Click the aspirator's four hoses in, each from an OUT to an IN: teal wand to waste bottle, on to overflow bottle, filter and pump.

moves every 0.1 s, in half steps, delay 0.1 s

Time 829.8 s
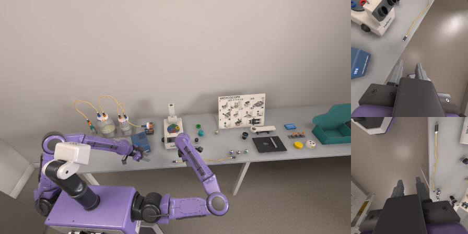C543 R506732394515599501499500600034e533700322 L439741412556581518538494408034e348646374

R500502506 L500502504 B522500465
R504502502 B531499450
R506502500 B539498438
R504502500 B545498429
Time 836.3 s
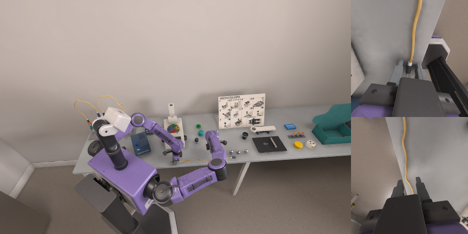C543 R556778438514599501494500600034e541694359 L480795435486599500503500400034e426686448

hold
hold
hold
hold
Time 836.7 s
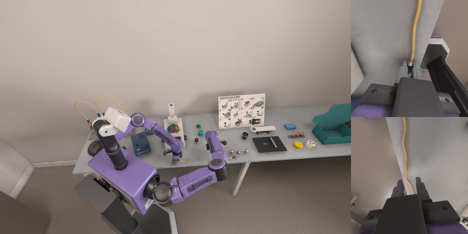C543 R556778438514599501494500600034e541694359 L480795435486599500503500400014e425686448

hold
L488488504
L472472502
L446462501
L426464497
L410472499
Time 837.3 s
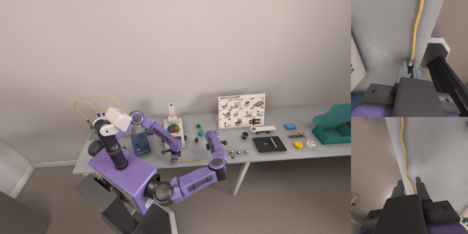C543 R556778438514599500494500600034e541694359 L476792435486599500503501400014e423681449

L404478499
L402482505e446452519
L404484507e442456521
L404486511
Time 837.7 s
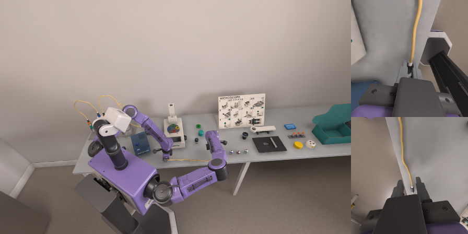C543 R556778438514599501494500600034e541694359 L460788435487599500503501400014e414671452

L406486515
L418488515
L436492511
L462496507
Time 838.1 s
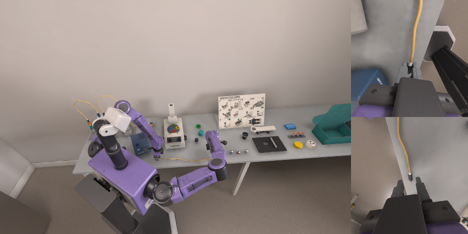C543 R556778438514599501494500600034e541694359 L444785437487599500503500400014e404664455

hold
hold
hold
hold
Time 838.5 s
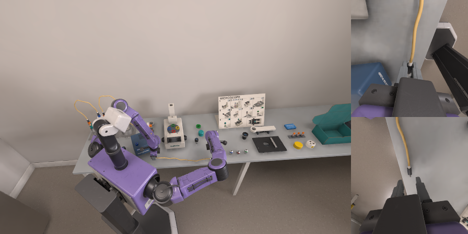C543 R556778438514599501494500600034e541694359 L439785438486599500503500400014e401662455

R498520500500504500500
R496540502500510500500
R494562502500512498500e496532518
R494568504502512498500 L500500500
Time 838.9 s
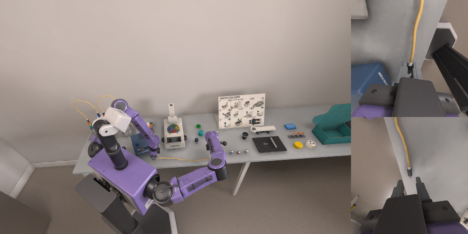C543 R556781438514599500496500600034e541695360 L439785438486599500503500400014e401662455

R494566500502510500500
R498554500502506500500
R500540500
R500528500
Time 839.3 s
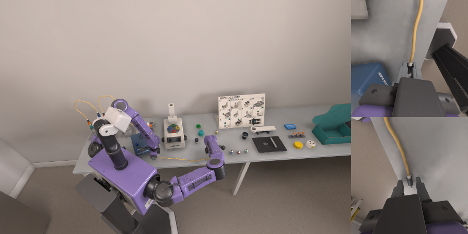C543 R555792438514599500502500600034e540701363 L439785438486599500503500400014e401662455

R500518500
hold
R500504500500500500465
hold
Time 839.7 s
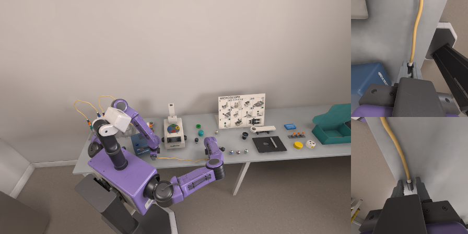C543 R555795438514599500503500600034e540702364 L439785438486599500503500400014e401662455

hold
hold
hold
hold
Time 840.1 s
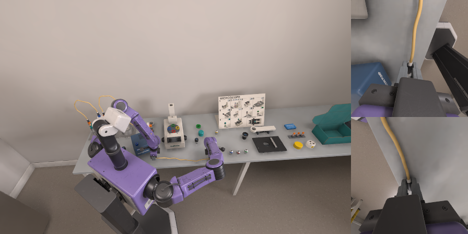C543 R555795438514599500503500600014e540702364 L439785438486599500503501400014e401662455

R498474502 L496482500
R494444500 L494462500e468480502
R478410494 L490446500
R454398481500500502500e513446456 L486440500
